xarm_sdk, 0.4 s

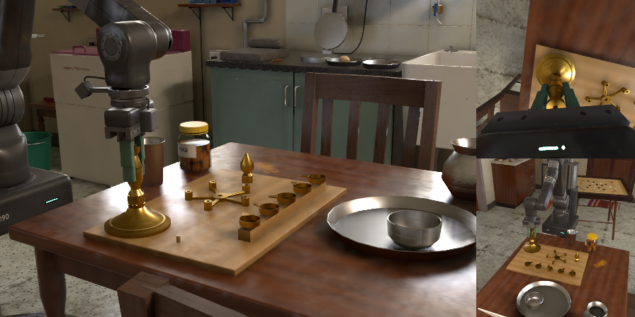R 541 -46 865, -1 0 -100, -35 94 1, 30. Base. Camera 1293 -809 1181, -55 79 -27, 83 56 -2
arm.set_servo_cartesian([541.3, -45.8, 864.9, 179.7, -0.3, -159.6])
arm.set_gripper_position(229)
base.move(0.0, 0.0, 0.0)

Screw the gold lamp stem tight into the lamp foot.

arm.set_servo_cartesian([541.4, -46.4, 865.2, 179.7, -0.4, -165.1])
arm.set_gripper_position(345)
